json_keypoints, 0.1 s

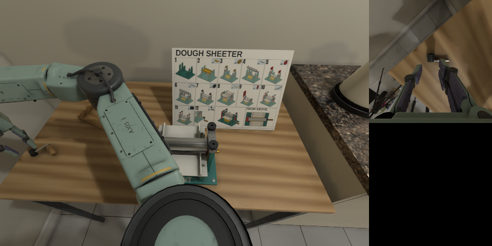R 481 557 871, 0 0 -100, 77 -63 0, 38. Base. Head 2 52. Camera 231 2 1339, 62 2 -79, 3 -100 0
{"arm": {"points": [481.1, 556.4, 990.8, 458.4, 575.5, 870.9, 503.4, 538.5, 870.7]}, "base": [0.0, 0.0, 0.000], "head": [0.027, 0.907]}

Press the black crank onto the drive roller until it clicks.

{"arm": {"points": [481.3, 555.9, 991.0, 458.7, 575.3, 871.2, 503.7, 538.2, 870.9]}, "base": [0.2, -0.1, 0.000]}
